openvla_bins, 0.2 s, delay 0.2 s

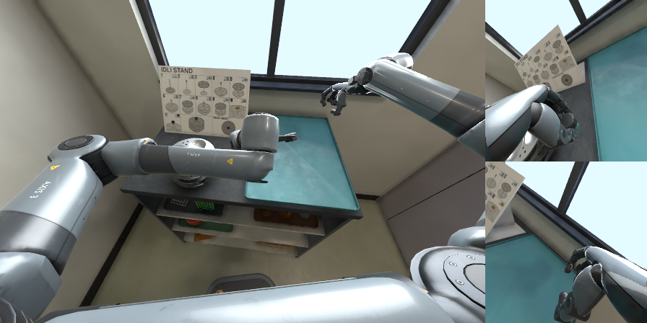R 347 -210 655, -17 65 74, -15 -76 63, 22, tips 17 20 107, 26 73 109, 6 43 74, -13 40 67. L 7 -20 542, -3 61 79, 36 74 -56, 23, tips 17 -27 123, 25 -68 125, 6 -64 124, -14 -43 56. Base. Head -5 50. Camera 545, 0 -64 -77

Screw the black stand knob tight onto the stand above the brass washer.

128 128 128 128 128 128 59 128 128 128 128 128 128 128 128 128 128 128 128 118 121 121 131 108 107 21 128 128 128 128 128 128 128 128 128 128 128 128 128 128 128 128 128
